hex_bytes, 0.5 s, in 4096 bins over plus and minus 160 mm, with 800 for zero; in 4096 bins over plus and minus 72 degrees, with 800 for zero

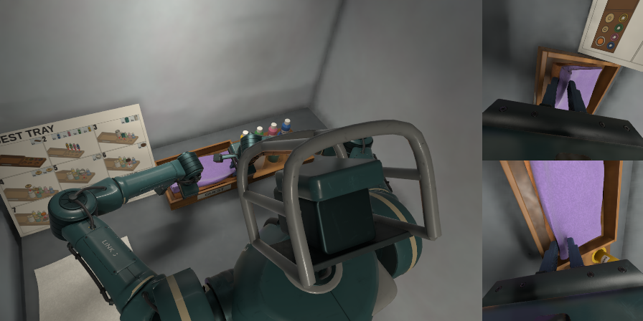R 48 848 713, -18 92 35, -41 -39 82, 20. L -121 848 629, -18 92 35, -41 -39 83, 20. Base. Camera 903, 6 74 67, 100 -8 0

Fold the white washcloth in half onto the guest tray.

7F87A069980D805800D197FC7A8695800800800D10800800800
